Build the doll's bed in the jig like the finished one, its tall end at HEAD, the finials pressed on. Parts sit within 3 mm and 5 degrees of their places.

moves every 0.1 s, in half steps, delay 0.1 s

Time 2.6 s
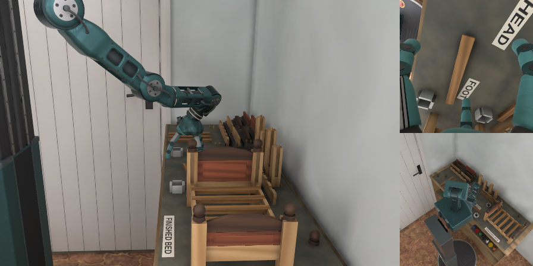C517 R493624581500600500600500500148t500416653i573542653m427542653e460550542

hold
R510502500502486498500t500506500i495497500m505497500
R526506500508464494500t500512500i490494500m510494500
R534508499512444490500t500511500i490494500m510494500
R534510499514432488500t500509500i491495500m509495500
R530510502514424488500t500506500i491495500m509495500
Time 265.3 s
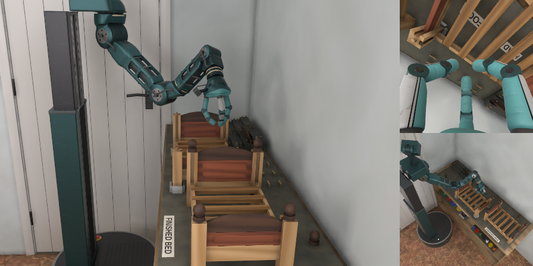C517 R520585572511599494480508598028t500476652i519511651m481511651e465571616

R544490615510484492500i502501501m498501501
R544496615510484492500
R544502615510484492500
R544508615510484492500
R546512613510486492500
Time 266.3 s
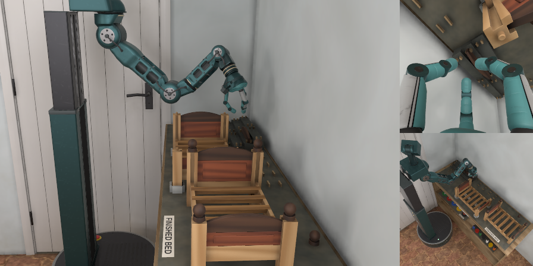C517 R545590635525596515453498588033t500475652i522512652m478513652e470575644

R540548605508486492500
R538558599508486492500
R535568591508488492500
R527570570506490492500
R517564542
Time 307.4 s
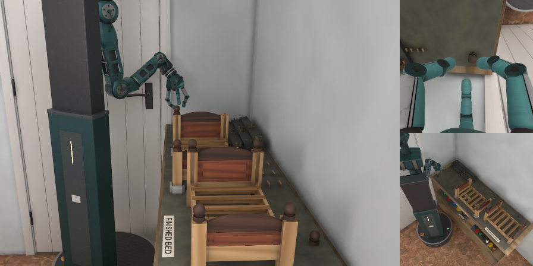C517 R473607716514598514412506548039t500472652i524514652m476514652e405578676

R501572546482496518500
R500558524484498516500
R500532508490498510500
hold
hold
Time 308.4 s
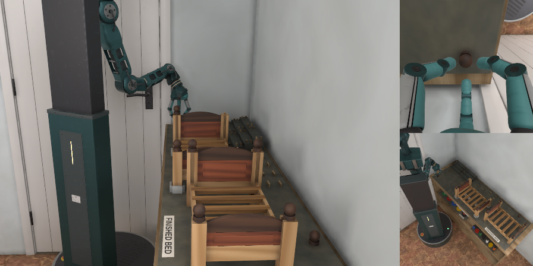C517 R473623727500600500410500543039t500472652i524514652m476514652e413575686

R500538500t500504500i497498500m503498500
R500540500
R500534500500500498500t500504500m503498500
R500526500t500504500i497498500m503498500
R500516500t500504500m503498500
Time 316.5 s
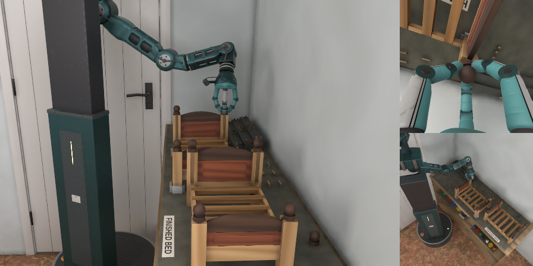C517 R527589625500600500510500599016t500485651i516509651m486508651e465541654

Rt500505498i493496497m506496497
Rt500499500i501500500m499500500
hold
Rt500499499i501501499m499501499
Rt500498499i501501499m499501499
Rt500493500i505503500m495503500
Rt500490501i508504501m492505501
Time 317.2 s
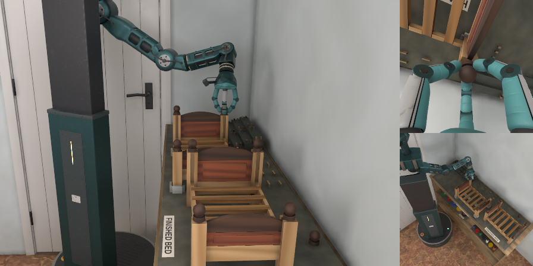C517 R527589625500600500510500599022t500482651i519511651m483510651e465542654

Ri506503501
Ri502501501m496502501
R500496500
R500476500
R500454502
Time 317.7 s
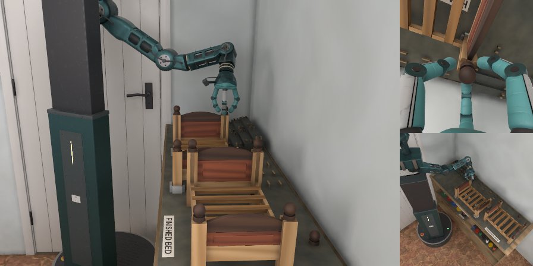C517 R527589625500600500510500599039t500472652i525514652m476514652e465542654

R502450508500496500500
R506458518502490502500
R519470544500474502500
R533482573500458500500
R544490595500448500500
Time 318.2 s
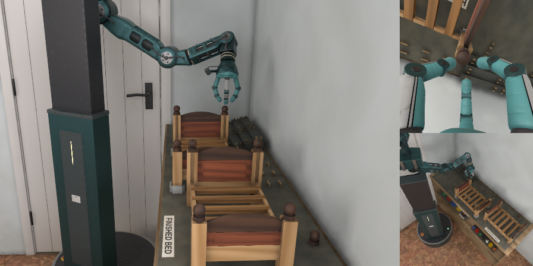C517 R529578630499600500501500600039t500472652i524514653m476514652e467539656

R548490607498442498500
R548494609498438498500
R548496605500440498500
R541498587500450498500
R529500566500462498500
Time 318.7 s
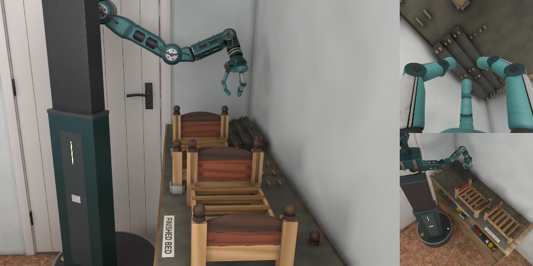C517 R542576658500600498449501586039t500472652i524514653m476514652e469536670

R515500536502478498500
hold
hold
R500500498
hold
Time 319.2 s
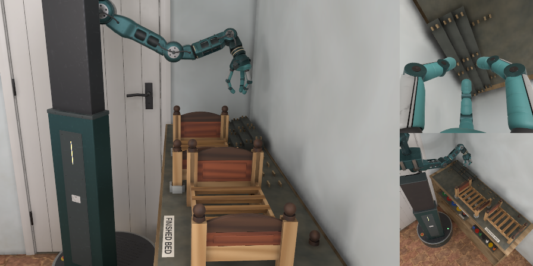C517 R546576667501600499434502575039t500472652i524514653m476514652e470535674

hold
B499500501
B494500507
B483500519
B471499534
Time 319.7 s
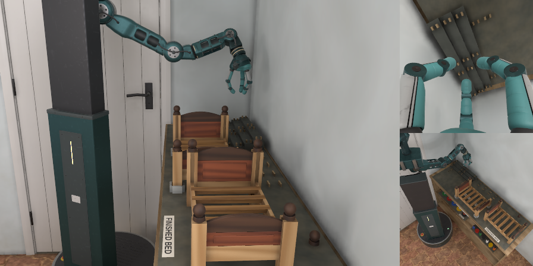C517 R546576667501600499434502575039t500472652i524514653m476514652e469534674

R494498494500500500500 B460498547
R494496494 B451497557
B443497564
B438496569
B436496572
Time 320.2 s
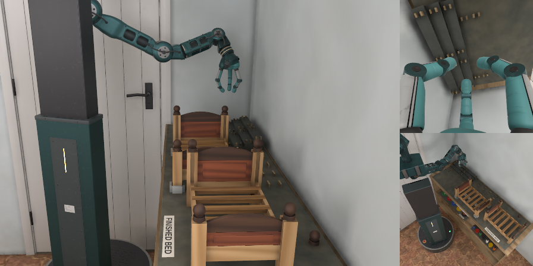C517 R532576674501600499421502562039t500472652i524514653m476514652e456534667

R502502500 B436496573
B437496571
B442496566
R500500500 B449497558
B458498547
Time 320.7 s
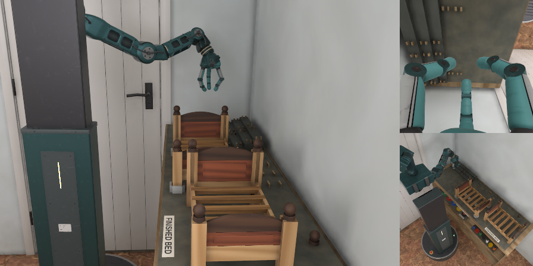C517 R510576679502600499408502538039t500472652i524514653m476514652e439534652

R504502504 B468498535
B479499523
B491499509
R500502504
R500502504
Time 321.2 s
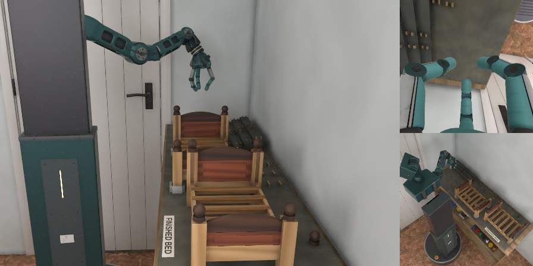C517 R501576678502600500404502527039t500472652i524514653m476514652e434534643

hold
hold
hold
B500500500
B496500500
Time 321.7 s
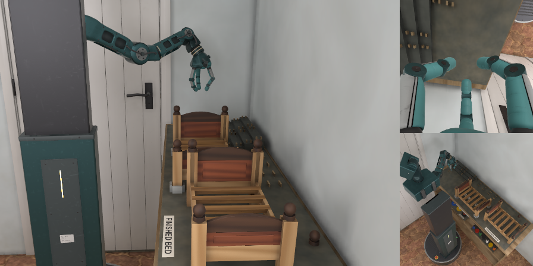C517 R501576679502600499404502527039t500472652i524514653m476514652e434534643

B489500500
B480500499
B471500498
B463500497
B456500497
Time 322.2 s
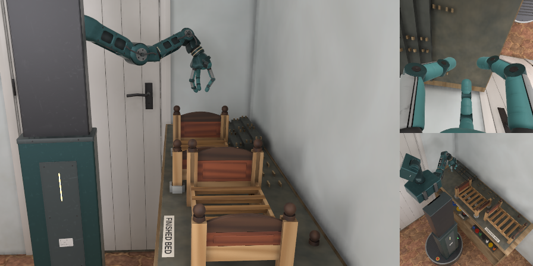C517 R502576673502600499404502526039t500472652i524514653m476514652e435534636

B450501497
B444501498
B439500500
B435500502
B432500500
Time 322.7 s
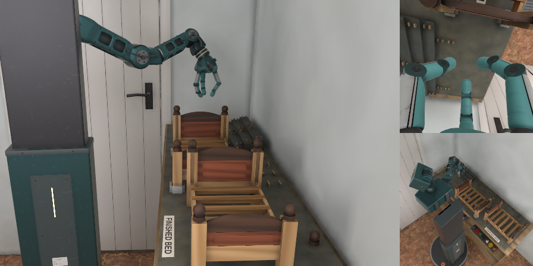C517 R508576644502600499404502527039t500472652i524514653m476514652e440534608

B431500499
B430500500
B431500500
B432500500
B435500501
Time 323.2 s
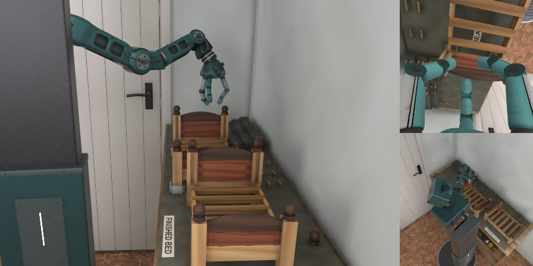C517 R514576606502600499404502527039t500472652i524514653m476514652e447534571

B438500501
B443500501
B448500500
B455500500
B462500500
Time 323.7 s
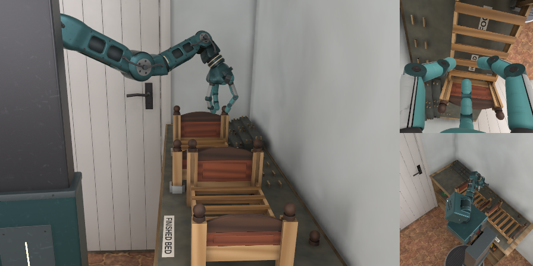C517 R519576577502600500404502527039t500472652i524514653m476514652e452534539

B470500500
B478500500
B487500500
hold
B500500495
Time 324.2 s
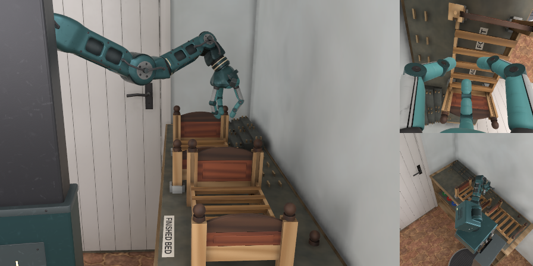C517 R523576559501600500404502527039t500472652i524514653m476514652e455534524

B501500486
B500500475
R502500496 B500500465
R504498492 B500500456
B500500447
